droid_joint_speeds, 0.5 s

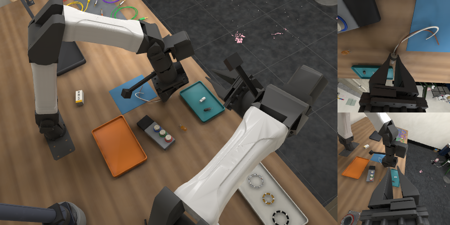R joints 17 38 51 65 24 94, 463 7 287, -10 93 -37, 89 25 39, 18. L joints 15 23 99 48 90 4, 409 206 21, 16 -4 -99, 19 98 -1, 16. Camera 225 -341 796, 18 52 -83, 86 -49 -12

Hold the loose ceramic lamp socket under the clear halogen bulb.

[0.00, 0.00, 0.00, 0.00, 0.00, 0.00, 0.76, 0.00, 0.02, 0.01, -0.04, 0.00, 0.00, 0.83]
